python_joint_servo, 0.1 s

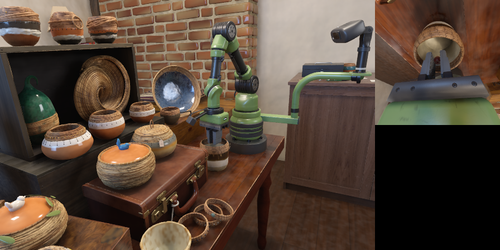R joints 11 33 133 -4 16 -1, 229 -46 750, 0 0 -100, -24 -97 0, 15. Camera 998 308 1081, -81 -49 -30, -50 86 -6
arm.servo_j([0.200, 0.582, 2.322, -0.067, 0.274, -0.025])
arm.gripper.move(0.015)

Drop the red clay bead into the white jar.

arm.gripper.move(0.038)
